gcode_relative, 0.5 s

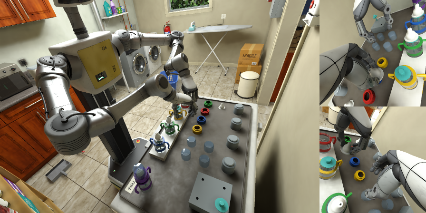R 601 4 174, -1 0 -100, 72 69 0, 52, tips 13 18 134, 25 85 136, 6 86 135, -11 86 132. L 574 140 151, 1 0 -100, -77 64 0, 21, tips 15 -31 134, 25 -69 135, 6 -67 135, -12 -63 132. Base. Camera 841 -505 658, -48 64 -60, 85 49 -16

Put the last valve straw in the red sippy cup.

T1 G91 G1 X73.7 Y-88.0 Z-11.5 A0.0 B0.0 C-12.1 S52.4
T2 G91 G1 X-50.3 Y-28.9 Z2.9 A0.0 B-0.3 C-11.3 S6.7
